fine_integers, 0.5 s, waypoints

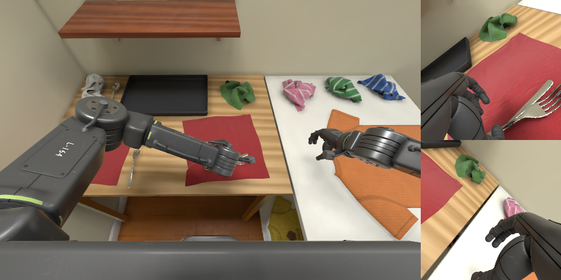R 409 -341 1001, 0 0 -100, 100 0 0, 45, tips 13 10 105, 20 68 105, 5 68 105, -8 34 55, -18 33 50. L 431 -53 910, 2 -10 -99, -99 -14 0, 21, tips 14 -16 91, 14 -63 92, 6 -36 62, -9 -34 55, -18 -33 50. Base. Head 0 57. Camera 123 -2 1503, 54 0 -84, 0 -100 0
40856,-34095,100119,22208,22218,17,4485,1290,1049,10463,2011,6786,10517,528,6802,10517,-808,3409,5507,-1788,3282,5010,43141,-5268,91006,23260,-20109,1259,2092,1387,-1599,9085,1392,-6256,9172,563,-3646,6207,-861,-3383,5530,-1782,-3316,4992,0,0,0,-7,9986

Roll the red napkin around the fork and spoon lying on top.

40703,-29602,98306,21815,22639,22,4476,1303,1025,10463,2009,6786,10518,525,6796,10518,-808,3383,5474,-1741,3275,4989,41855,-1289,94068,22601,-20656,1360,2114,1392,-1581,9084,1395,-6261,9168,564,-3648,6218,-867,-3374,5532,-1750,-3320,4995,-11,1,5,-13,9983
